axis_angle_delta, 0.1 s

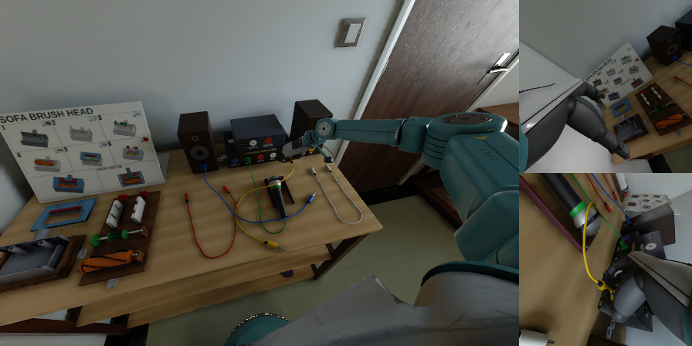R 605 -359 35, 34 -19 -92, 39 92 -5, 1, tips 13 35 105, 22 57 109, 7 45 63. L 418 379 418, 0 0 -100, -100 0 0, 96, tips 15 12 123, 21 -106 124, 4 -106 125. Base. Head -23 47. Camera 162 -31 531, 63 -27 -73, -39 -92 0

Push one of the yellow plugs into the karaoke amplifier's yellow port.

right position: 0.4 0.2 -0.1; gripper: 0.0; thumb: 0.3 1.0 -0.5; index: -0.1 -1.2 -0.7; middle: 0.0 0.0 0.0
left position: 0.0 0.0 0.0
base: 0.0 0.0 0.0
head: 0.2 0.0
